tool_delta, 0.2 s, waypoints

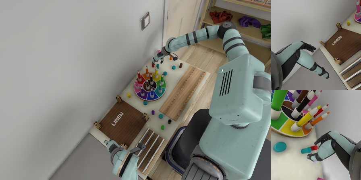R 61 877 690, -2 99 14, -99 0 -15, 26, tips 13 13 105, 13 66 105, 5 36 62. L -160 678 76, 0 100 0, 80 0 -60, 81, tips 13 10 103, 18 -89 104, 3 -90 105. Base. Camera 1684, -11 87 47, 99 12 0

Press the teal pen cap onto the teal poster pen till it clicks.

R505499530500500500492t500506500i500495500m500500500 L500500500 B500500500
